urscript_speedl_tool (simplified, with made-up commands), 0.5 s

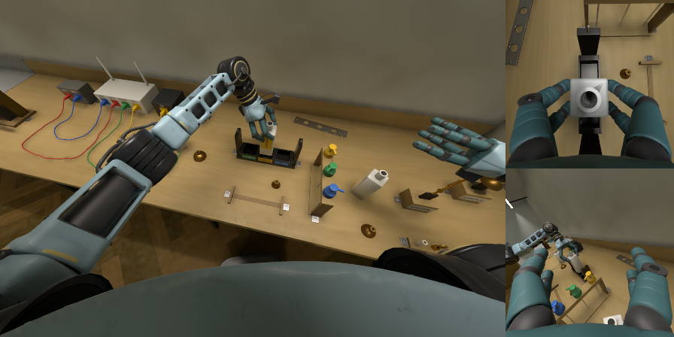R 408 287 275, -66 7 75, 71 37 60, 112, tips 19 -66 131, 19 66 131, -19 66 131, -19 -66 131. L 54 436 423, 48 87 -12, -25 0 -97, 44, tips 19 29 131, 19 -31 131, -19 -30 131, -19 30 131. Base. Camera 593, 0 85 53, 100 0 0

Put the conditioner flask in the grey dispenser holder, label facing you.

right: speedl(in_tool([0.000, 0.000, 0.000, 0.00, 0.00, 0.00]), a=5)
right: rq_move(0)
right: set_thumb([0.000, 0.000, 0.000])
right: set_index([0.000, 0.000, 0.000])
right: set_middle([0.000, 0.000, 0.000])
right: set_ring([0.000, 0.000, 0.000])
left: speedl(in_tool([-0.034, 0.001, 0.061, 0.00, 0.00, 0.00]), a=5)
left: rq_move(189)
left: set_thumb([0.000, 0.000, 0.000])
left: set_index([0.000, 0.000, 0.000])
left: set_middle([0.000, 0.000, 0.000])
left: set_ring([0.000, 0.000, 0.000])
set_base([0.000, 0.000, 0.000])
